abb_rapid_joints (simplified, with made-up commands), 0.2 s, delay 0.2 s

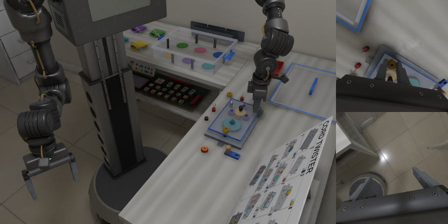R joints -12 -2 23 127 7 -100 -29, 333 -402 96, 23 -13 -97, -1 -99 13, 110. L joints 61 51 -94 95 -64 -20 -11, 435 378 54, 0 0 -100, 63 -77 0, 24. Torso joints 866. Base. Camera 954 -413 789, -63 44 -64, 60 80 -4
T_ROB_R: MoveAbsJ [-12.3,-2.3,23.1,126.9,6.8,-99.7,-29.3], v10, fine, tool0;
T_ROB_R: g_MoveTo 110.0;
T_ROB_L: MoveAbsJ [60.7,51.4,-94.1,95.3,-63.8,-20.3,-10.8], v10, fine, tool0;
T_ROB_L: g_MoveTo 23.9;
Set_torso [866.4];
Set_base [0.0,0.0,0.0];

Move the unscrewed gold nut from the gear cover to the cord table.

T_ROB_R: MoveAbsJ [-12.2,-2.5,23.4,126.8,7.0,-99.6,-29.7], v10, fine, tool0;
T_ROB_L: MoveAbsJ [55.3,51.4,-84.6,94.8,-68.7,-22.7,46.7], v200, fine, tool0;
T_ROB_L: g_MoveTo 0.1;
